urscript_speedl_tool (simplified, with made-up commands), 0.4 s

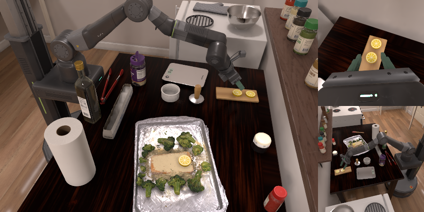R 372 707 914, 61 78 16, 25 0 -97, 58. Base. Camera 786, 0 68 73, 100 0 0

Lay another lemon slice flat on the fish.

speedl(in_tool([-0.019, 0.001, 0.050, 0.00, 0.00, 0.00]), a=5)
rq_move(126)
set_base([0.000, 0.000, 0.000])
